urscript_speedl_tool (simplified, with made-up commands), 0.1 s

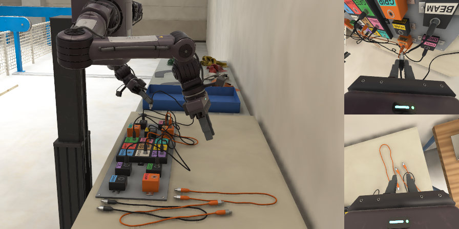R 121 418 1120, 36 93 -8, -23 0 -97, 25. L -97 520 1824, 67 54 -51, 35 38 85, 14. Base. Camera 670, 1 31 95, 100 -2 0

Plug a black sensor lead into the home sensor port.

right: speedl(in_tool([0.000, 0.000, 0.000, 0.00, 0.00, 0.00]), a=5)
right: rq_move(196)
left: speedl(in_tool([0.009, -0.054, 0.034, -0.74, -0.19, -0.03]), a=5)
left: rq_move(255)
set_base([0.000, 0.000, 0.00])
